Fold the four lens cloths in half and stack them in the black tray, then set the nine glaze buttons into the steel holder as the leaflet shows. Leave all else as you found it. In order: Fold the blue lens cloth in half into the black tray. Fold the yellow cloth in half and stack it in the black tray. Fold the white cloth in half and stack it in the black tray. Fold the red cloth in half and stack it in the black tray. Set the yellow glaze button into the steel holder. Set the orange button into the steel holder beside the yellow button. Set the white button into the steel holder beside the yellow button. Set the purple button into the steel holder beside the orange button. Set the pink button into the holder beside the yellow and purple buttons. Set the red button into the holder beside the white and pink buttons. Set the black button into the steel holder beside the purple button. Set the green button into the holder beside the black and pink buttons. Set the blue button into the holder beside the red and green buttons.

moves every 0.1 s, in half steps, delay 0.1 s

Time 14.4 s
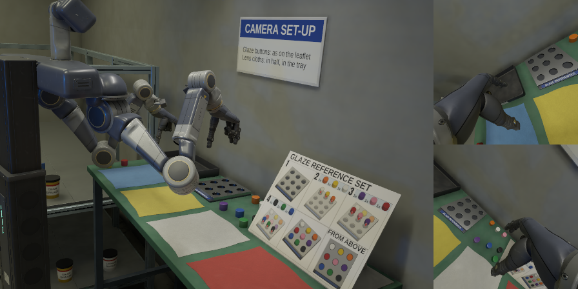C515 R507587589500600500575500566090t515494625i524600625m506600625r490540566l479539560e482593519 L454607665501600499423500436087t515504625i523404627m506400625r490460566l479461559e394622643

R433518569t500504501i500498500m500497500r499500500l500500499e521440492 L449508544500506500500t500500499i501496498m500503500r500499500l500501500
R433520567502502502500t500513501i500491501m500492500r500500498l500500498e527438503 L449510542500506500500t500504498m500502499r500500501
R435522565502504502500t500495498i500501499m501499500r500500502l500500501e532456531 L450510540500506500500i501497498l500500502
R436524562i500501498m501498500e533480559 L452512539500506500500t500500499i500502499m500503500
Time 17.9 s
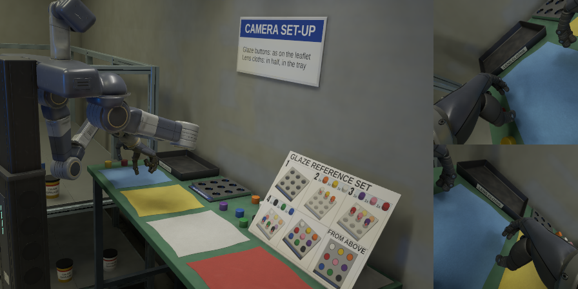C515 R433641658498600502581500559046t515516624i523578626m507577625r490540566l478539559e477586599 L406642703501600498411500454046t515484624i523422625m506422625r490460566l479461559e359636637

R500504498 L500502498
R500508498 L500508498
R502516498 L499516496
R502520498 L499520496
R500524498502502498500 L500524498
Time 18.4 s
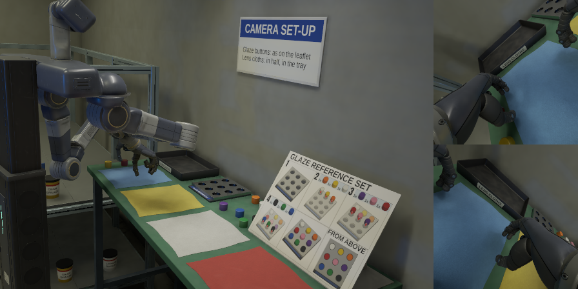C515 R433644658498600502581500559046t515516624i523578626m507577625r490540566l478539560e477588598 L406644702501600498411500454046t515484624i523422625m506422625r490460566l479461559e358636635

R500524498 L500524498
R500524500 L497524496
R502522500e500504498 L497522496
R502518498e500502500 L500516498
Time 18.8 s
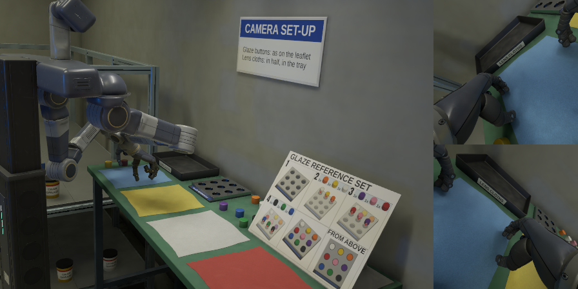C515 R433650659499600502582499558046t515516624i523578626m507577625r490540566l478539560e476590598 L406650702501600498411500454046t515484624i523422625m506422625r490460566l479461559e355636632

R500512498 L500510498
L500506498
hold
hold
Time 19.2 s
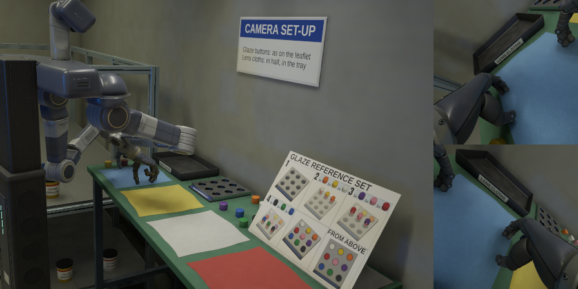C515 R433652659499600503582499558046t515516624i523578626m507577625r490540566l478539560e476590598 L406652702501600498411500454046t515484624i523422625m506422625r490460566l479461559e355637632

hold
R500502498 L500500498
R500504498 L500504498
hold
Rm500501500
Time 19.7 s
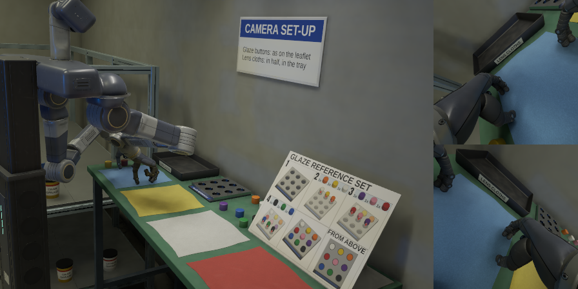C515 R433652659499600503582499558046t515516624i523578626m507577625r490540566l478539560e476591598 L406652703502600498411500454046t515484624i523422625m506423625r490460566l479461559e355637631

hold
Rt500499500
hold
R500504498 L499502496500500500500m501499500
R499504496502500498500t500502500i500497500m500498500 L497502496502500498500t500498500i500503500m500502500
Rt501512498i500494499m500495499r500500498l501500499 Lt500488499i500505500m500505499r500500499l500500499
Rt502526495i499488498m499489497r500500497l501500497 L500502498t502475495i499511498m500512497r500500497l500500497
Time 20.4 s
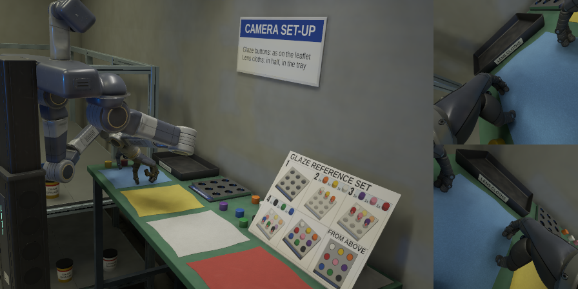C515 R433652659500600503582498558045t515517624i523576626m507577625r490540566l478539559e476591598 L406652702503600499411502454045t515483624i523424625m506423625r490460566l479461559e354637631

Rt503534491i499484497m499485496r500500497 Lt503465490i499516497m500516495l501500497
Rt501521494i499489498m500489498r500500497l501500497 Lt500507502i501497501m500497502r500500501l500500501
Rt498480505i501510502m501508503r500500502l500500502 Lt498520505m500491503l500500502
Rt497475507i501513503m501510504r500500502l500500502 Lt498520505i501492502m500493503
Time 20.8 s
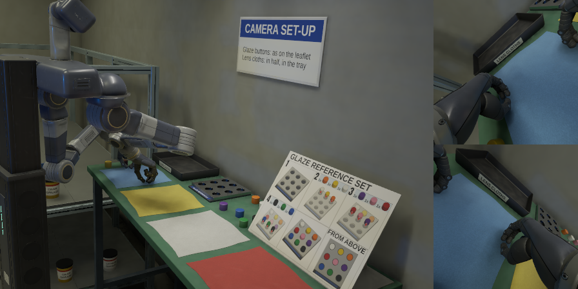C515 R434653659500600503582498558001t517546617i522562623m506562622r490540563l479539556e476591598 L406653703503600499411502454017t516465622i523433624m506433623r490460564l479461558e354637631

Ri502514503 Lt499510501m500498501l500500501
Rt499490502i501507501m500504502r500500501l500500501 Lt500507501
Rt500491501i501505500m500503501l500500501 Li500501500
Rt500491501 Lt500506501
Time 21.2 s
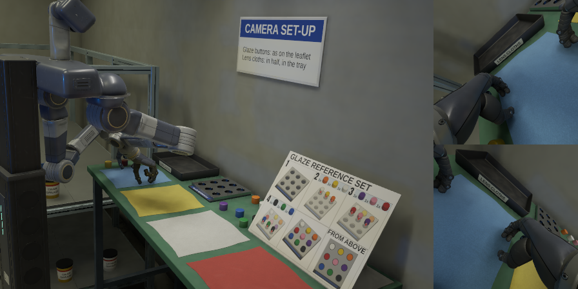C515 R434652659500600503582498558032t515526624i524575626m507571625r490540565l479539559e476591598 L406652702503600499411502454034t515476624i524427625m506428625r490460566l478461559e354637631

Rt500491501i500497499
Rt500497501i499494499m500499500 Lt500501500i500503500m500503500
Rt500499501i499494500m500498500 Lt501489498i499506499m500505499r500500499l501500499
Ri500495500 Lt502476493i499512497m500511496r500500497l501500497
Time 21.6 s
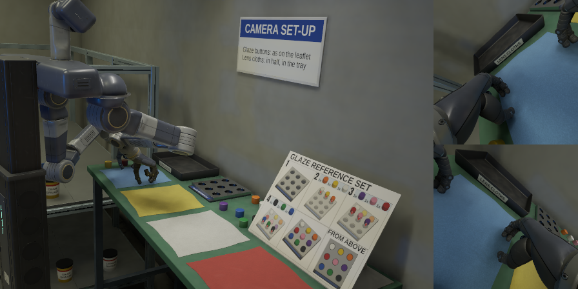C515 R434652659500600503582498558031t515525624i524573625m507571625r490540566l479539559e476591598 L406652702503600499411502454032t515476624i524430625m506429625r490460566l478461559e354637631

Rt500504499i500498499m500497499 Lt503468489i498515496m499515495
Rt501517495i499492498m499490497r500501498l500501498 Lt502480493i499510498m500510497r500500497l501500497
Rt503525492i499489497m499487495r500500497l501500497 Lt498520506i501491503m500492504r500500502l500500502
Rt502519494i499492498m500491497r500500497l501501497 Lr500500502l500500502
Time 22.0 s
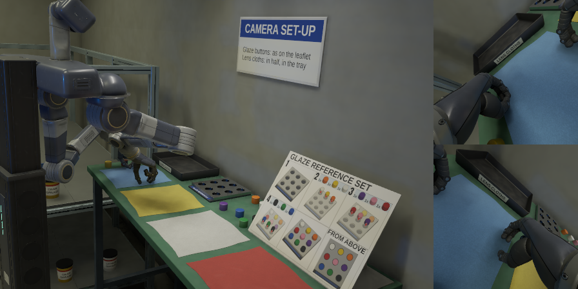C515 R433653658500600503581498558015t515535622i523566624m506564623r490540565l478539558e476591598 L406653702503600499411502454000t517451617i522441623m506443621r490460562l479461556e354637631

Rt499484504i501505502m501508503r500500502l500500502
Ri501509503r500500502l500500502 Lt500509502i501493501m500494502r500500502l500500502
Rm500509503r500500502 Lt500506501m501495501
Rt499491502i501506501m500505501r500500501l500500501 Lt500506501i500499500l500500501
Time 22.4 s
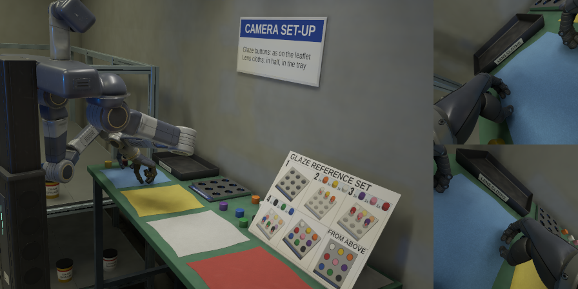C515 R433653658500600503582498558020t516531623i523567625m507566624r490540565l479539559e476591598 L406652702503600499411502454026t515473624i524430626m506433625r490460566l479461559e354637631

R500500498t499492502m500504502 L500500498i500501500m501496501
Rt499492502i500503501 Lt500506501
Ri499500500 Li500501500
Rt499493501i500498500 L498500498m500498500
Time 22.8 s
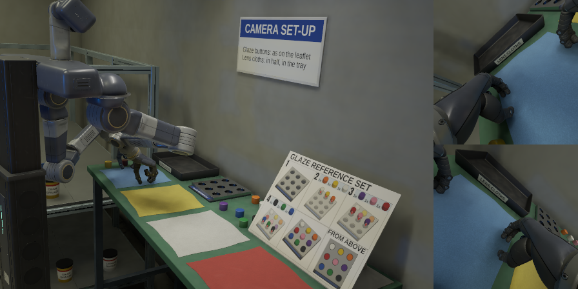C515 R434652659500600503582498558028t515527624i524571626m506569626r490540566l478539559e476591598 L406652702503600499411502454030t515476624i524431626m507430626r490460566l479461560e354637631

R497502496t499493501 Lm499499500
Rt500492501
R497504496t500493501m500502500 L498502498
R495506497t500497501i500497500m500499500 L498504498t500501500i500503500m500501500
R495508497t501509498i499494499m500495498 L498506498t500496500i500504500m500505500
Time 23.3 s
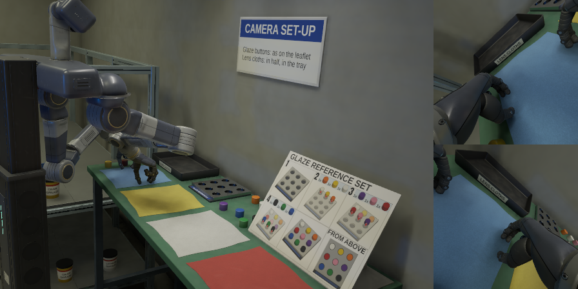C515 R434652659500600503582498558029t515525624i524568626m506569626r490540566l478539559e476591598 L406652702503600499411502454031t515476624i524432626m506429626r490460566l479461560e354637631

Rt503526492i498487496m499486495r500500497l501500498 Lt500495500
Rt505539483i497481493m499480491 Lt500497500m500504500
R502506502500500500500t504533485m499485494r500500497l501500497 Lt502480494i499511497m500510496r500499498l500500498
Rt498482506i502509503m501509504r500500502l500500502 Lt503467487i498518494m499516493r500500497l501500497
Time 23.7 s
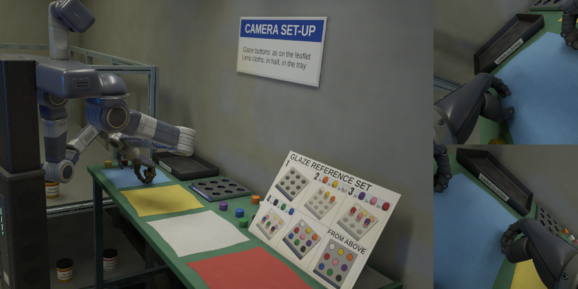C515 R433653658500600503581498558000t516550617i522556622m506553619r490540563l479539557e476591598 L405652702502600499411502454023t515473624i523437625m506434625r490460566l479461559e354637631

Ri502510504m501512506r500500502l500500502 Lt503467487m499514494
Ri503512504r500500502 Lt499513504i501491502m500494503r499500500l501500500
Rt499488503i502512503m500506503r500500501l500500501 Lt499519507i501488503m501490505r500500502l500500502
Rt500490502i502511502m500505502 Li501487503r500500502
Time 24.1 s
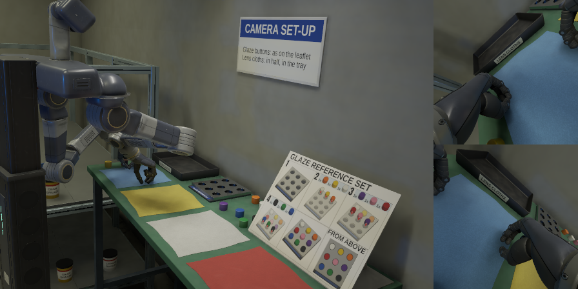C515 R433653659500600503581498558012t515535623i524562625m506562624r490540565l479539559e476591598 L406653702503600499411502454007t516462622i523440624m506440623r490460564l479461558e354637631

R500504498t500490502i501509502m500505502 Lt499510502i501490502m501495502r500500502
Rt500489503i501509502m500506502 Lt499508502i500493502m500496502l500500501
R500500500500500500500t500490503 L500500500t500509502m500496502
hold
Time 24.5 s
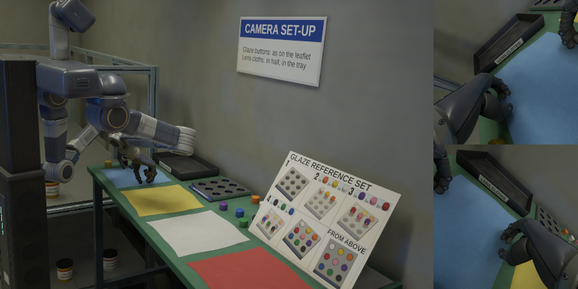C515 R433652659500600504582498558022t515530624i524570626m506566625r490540566l479539560e476591598 L406652703503600499411502454020t515469624i524432626m506436625r490460566l479461560e354637631

Rt500491501i500502500 Lt500507501i500498500
Rt500492501i499495499 Lt500506501i501500500
Ri499493499 Lt500506501
Rt500492501i499495499m501501501 Lt500507501i500502500m501496501
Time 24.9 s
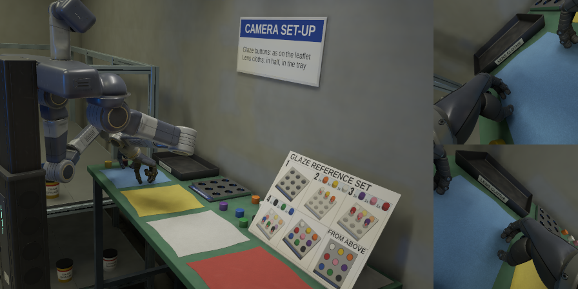C515 R434652659500600504582498558024t515528625i524567626m506567626r490540566l479539560e476591598 L406652703503600499411502454023t515471624i524431626m506435625r490460566l479461560e354637631

R495500495 L497498496i499503499
R495494493 L495492495t499507501m500496501
R495492495t500485500i500509500m500510500 L497490496t499513500i500493499m500488500
R497490496i500513500m500513499 L500490498t500510499i500488500m500488499
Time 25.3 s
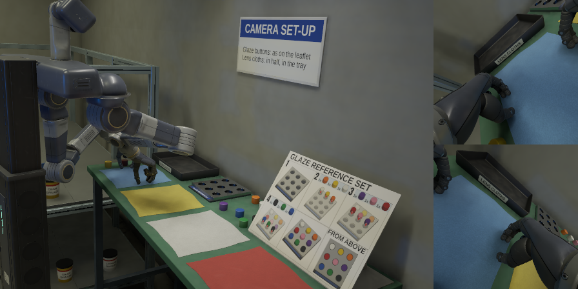C515 R433651658500600503581498558035t515519626i523567625m507570627r490540566l479539560e476591598 L405651702503600499411502454034t515480625i523432625m507429626r490460566l479461560e354637631

Rt500498499i500507500m499505499 L500492498t500503499i500492500m500495499
Rt500496499i500510500m499508499 Lt501506499i500489500m500492499
Rt500489499i500516500m500514499 Lt500514500i500484500m499486500
Rt500480500i500523500m500522500 Lt500522500i500477500m500478500
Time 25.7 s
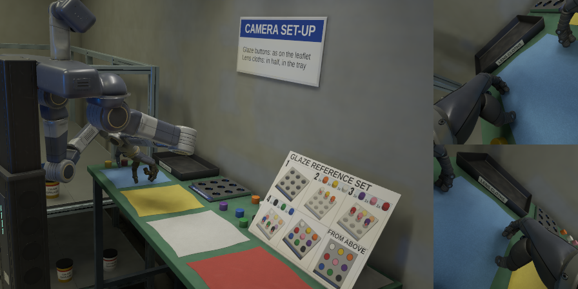C515 R433651658500600503581498558059t515510624i524583626m506584626r490540566l479539560e476591598 L405650702503600499411502454059t515490624i524416626m507416625r490460566l479461560e355637631

Rt500478499i500520500m500522500 Lt500522499i500479499m500478500
hold
Ri500507498 Li500495499
Ri500504499
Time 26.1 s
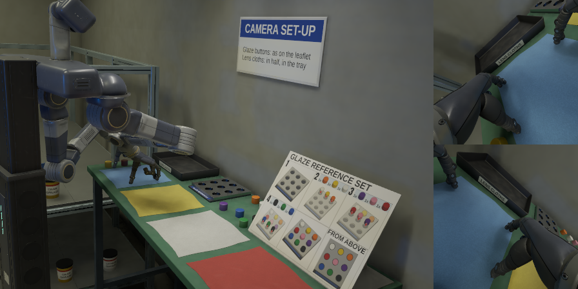C515 R433651658500600503581498558096t515489623i524603625m506605626r490540566l479539560e476591598 L405650702503600499411502454096t515511623i524395624m507394625r490460566l479461560e355637631

hold
Rm500501500
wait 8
R500502498 L500502498
R500508498 L500508498
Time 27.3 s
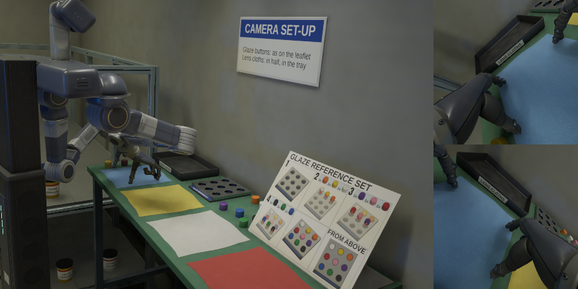C515 R433651658500600503581498558096t515488623i524606624m506606626r490540566l479539560e476591598 L405651702503600499411502454096t515512623i524395625m507394625r490460566l479461560e355637631

R500510498 L500510498
R500508498 L500508498
R500506498 L500506498
R500504498 L500504498
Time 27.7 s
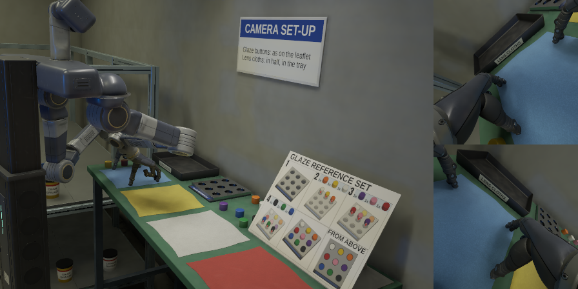C515 R433653658500600503581498558096t515488623i524606624m506606625r490540566l479539560e476592598 L405653702503600499411502454096t515512623i524395625m507394625r490460566l479461560e354637631

R500504498
Lt500501500
L500502498
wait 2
R500504498t500502501i500497501m500497500 Lt500498501i500501500
Rt500505502i500495502m500496500 L500504498t500490503i500504502m500504501r500500499l500500499
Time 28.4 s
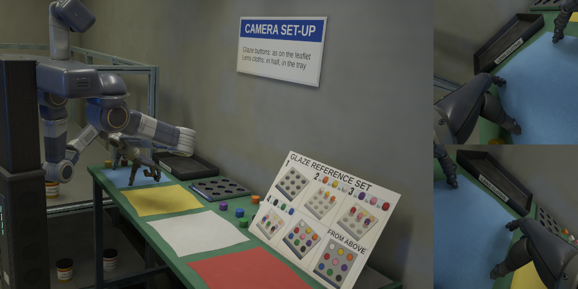C515 R433653658500600504581498558096t515488623i524606624m506606625r490540566l479539560e475592598 L406653702503600499411502454096t515512623i524395625m506394625r490460566l479461560e354637631

Rt500510503i500495502m500497501 Lt501475505i499511503m500512501r500500497l500500498
R500504498t501524504i500490502m500490501r500500498l500500498 Lt501458503i499518503m500521500l501500497
Rt501542503i499482503m500481501r500500497 Lt502451500i499521502m500525499r500500497
R502506500t502551498i499479502m500476500l501500497 Lt502463499i500513501m500515499r500500497l501499497
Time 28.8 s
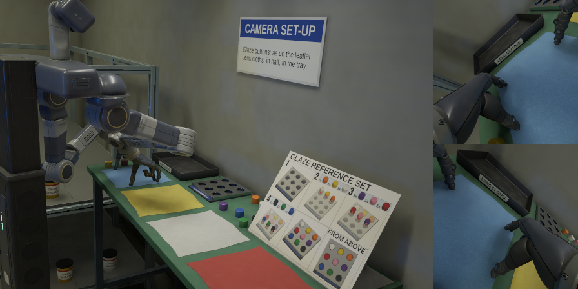C515 R432652658499600503581498558089t514495625i524596627m506603626r490540565l478539559e476592598 L405652702502600499411502454071t514496627i523410628m506409626r490460564l479461557e354637631

R506508501500500498500t503546494i499482500m500480499r500500497 Lt502476496i500506498r500500497
Rt503532494i500491499m500491499r500500497l501501497 L509510504t502492497i500498498m500497500r500500497l500500498
Rt503531488i500480494m500481496r500500497 Lt501496498i500495498m500495500r500500499
Rt501513495i500481495m500480497r500500497l500500498 Lt501505499i501491499m500492500r500500502l501500502
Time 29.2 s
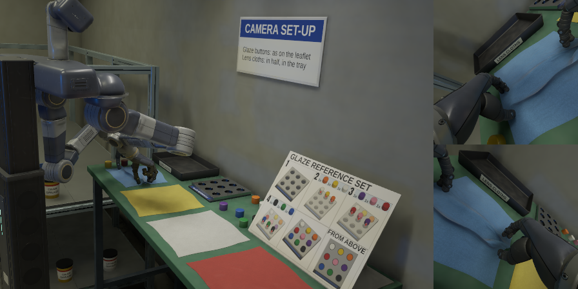C515 R433652658500600504581498558023t517539622i523574627m506580625r490540561l479540555e476592598 L405652702502600498411501454052t515485626i523419627m506417625r490460560l479461554e355637631

Rt499501500i500487497m500487499r500501497l500500498 Lt500513499i501488499m500490500r500499504l500500502
Rt499491504i500495499m500498501l500500498 Lt501514499i501489499m500491500r500500503l500499504
Rt499490504m500501501r500501498l500501498 Lt501514499r500500502l500500503
Rt499492503i500498500r499501499 Lt501514499r500500502l500500502
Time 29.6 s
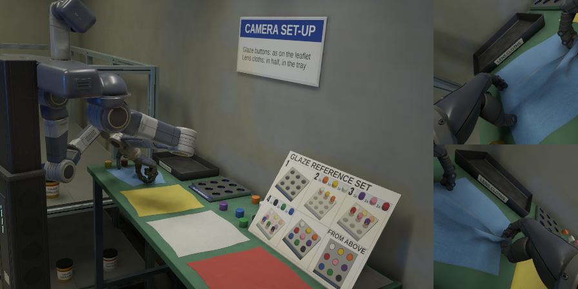C515 R434653659500600504582497558008t516542621i524565624m506565624r491541558l479540553e476592598 L407652703502600499411501454073t514493625i524405626m506406625r490460564l479460558e355637632

Rt499495502i500498500m500502501r499502500l500501500 Lt501514498
Rt499495501r500501501l500500501 Lt502514498r500500502l500501501
Rt499493502i500501501m500504501r500500502 L493506497t501502499i500502500m500502500r500500501
Rt499481503i500512502m500513502r500500503l501498502 Lt501487501i499507501m500507500r500500499l500500499
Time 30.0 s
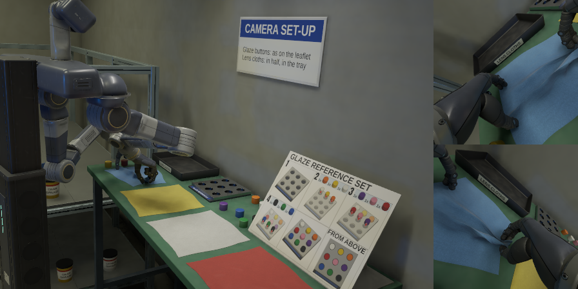C515 R434653659500600504581497558013t516537622i524565625m506566624r490542558l478541553e476592598 L406653703502600499411501454084t515503624i524404625m507404625r490460566l479461559e354637631

Rt499468503i500523501m500523502r500499504l501498506 Lt501475500i499512501m500513500r500500497l501500497
Rt500466502i500526500m500524501 Lt501469499i499514501m499515499
Rt500466499i500521498m500520499 Lt501477499i500508500m500509499r500500497l501499497
Rt500467497i500508499m500510499r500500502 Lt501485499m500504500r500500497
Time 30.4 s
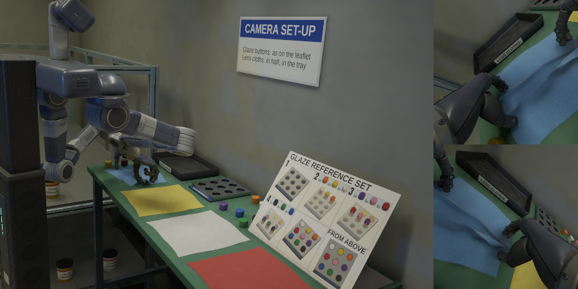C515 R434652659500600504582497558054t515520625i524589626m506590626r490541562l479539558e476591598 L405652702502600499411501454058t515490625i523417626m506418624r491460563l479461557e354637631

Rt500469496m500502500l500500501 Li500503499m500503501l500500498
Rt500474495i500499500m500498500r500500502 Lt501492499r500500497l500500498
Rt500502500i500497500m500497500r500499502 Lt501493499i500501499m500501500r500500498
Rt501533502i499489501m500488500r500499500l500501499 Lt500499500i501495500m500495500r499500502l500500501
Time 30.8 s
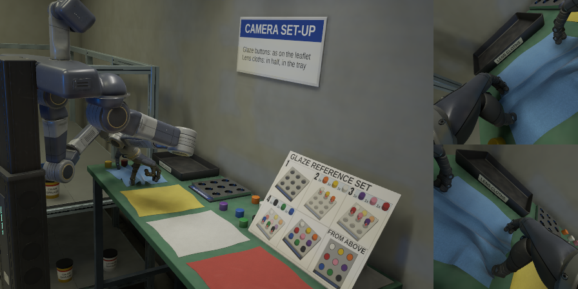C515 R433653659500600504581498558092t516488621i524593625m507597625r490541564l479539559e476592598 L405652702502600499411501454053t515489624i523421625m506421625r491460560l479460554e354637631

Rt502551498i499481501m499478499r500500497l501500497 Lt500506500i501490500m500490500r499500504l500501504
Rt503556492i498478499m499475497l501500497 Lt500508500i501490500m500489500l500501503
Rt503544491i499484498m500483497r500500497l501501497 Lt500509500i500494500m500493500r500500502
Rt502526491i499485496m500486497r500500497l501501498 Lt501509500r500500502l500500502
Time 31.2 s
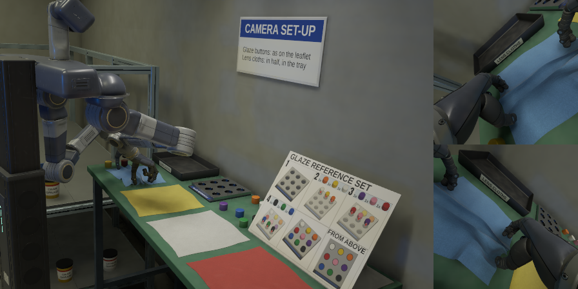C515 R433652658499600503581498558021t517537621i523573626m506574623r490540562l479539556e476592598 L406652702502600499411502454066t514491624i524411625m506411625r490460563l479461557e355637631

Rt500502500i500489498m500490500l500500498 Lt501509500
Rt498490505i500494499m500496501r500500497l500500498 Lr500500502
Rt498488506i501497500m500500502l500500498 Lt501508499r500499501l501500501
Rt499490504i500498500r500501497l500501498 Lr500499501
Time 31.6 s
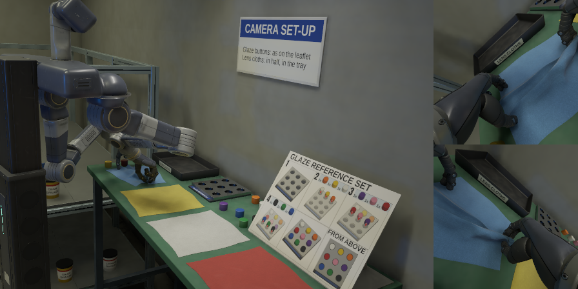C515 R434653659500600504581498558007t516543620i523565624m506564623r490540559l479540554e476592598 L406652703502600499411501454070t514494625i524409626m506410625r490461565l478461559e355637631

Rt499494502m500501501r500501499 Lt501503500i500502500m500502501
Rt499490503i500504501m500506502r500500501l500500501 Lt501494500i500503500m500504500
Rt499478503i501514501m500516502r499501504l500499504 Lt501483499i499509500m500509499r500500497l500500498
R495504497t499470503i501521501m500522502r500499505l501498504 Lt502473497i499513500m500514498
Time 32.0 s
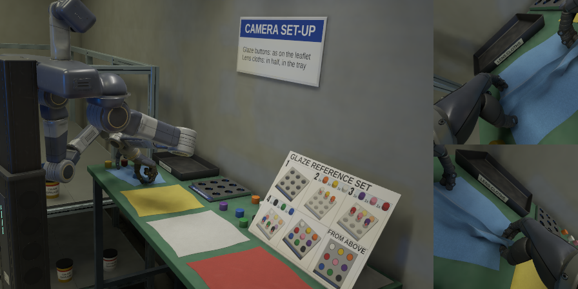C515 R434653659500600504581498558016t516536622i523567625m506567624r491541558l479540553e476592598 L406652703502600499411501454066t515493624i524412625m506412625r490460566l479461559e354637631

Rt500469501i500519500m501520501l500499505 Lt501479498i500510500m500510499r500500497l501500497
Rt500470500i500510500m501515500r500500502l500500504 Lt501485499i500506500m500506500r500500497l501499497
Rt500472499i500503500m500509499r500500502 Li500505499m500505500r500500497
Rt500475498r500500502 Lt500498500r500500497l500500498
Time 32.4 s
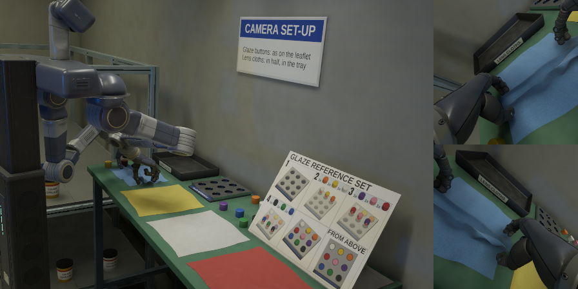C515 R434652659500600504582498558060t515514624i524589625m507590625r490540563l478539559e476591598 L406652703502600499411501454038t515477623i523423626m506424624r490460562l479460556e354637631

Rt500488500i500497500m500497500r500500503 Lt500498500m500502501l500500498
Rt500499500 Lt500502500i501498500m500497501r500499500l501500500
Rm500495501 Lt500510501i501492501m500491501r500500502l500500503
Rt500503500m500495500 Lt500514501i501489501m500488501r500499505
